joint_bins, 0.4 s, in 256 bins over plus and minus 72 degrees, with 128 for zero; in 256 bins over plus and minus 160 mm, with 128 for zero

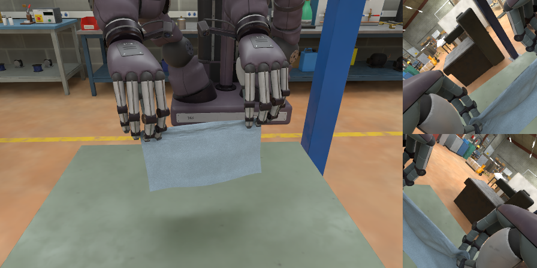R joints 27 23 40 98 -41 24 4, 708 -214 1070, 20 5 -98, 89 41 20, 0, tips 17 31 140, 22 46 142, 4 45 141, -13 43 136, -27 45 121. L joints -50 33 -20 103 -71 33 85, 667 -39 1070, 20 5 -98, -98 -2 -20, 0, tips 17 -33 139, 22 -47 141, 4 -45 140, -13 -42 136, -28 -45 121. Torso joints 493. Camera 1134 -148 1290, -88 3 -47, 4 100 0

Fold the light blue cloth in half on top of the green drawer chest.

122 138 126 115 124 133 128 0 128 128 128 128 128 128 128 128 128 128 128 128 128 128 128 135 134 131 117 134 127 118 0 128 128 128 128 128 128 128 128 128 128 128 128 128 128 128 128
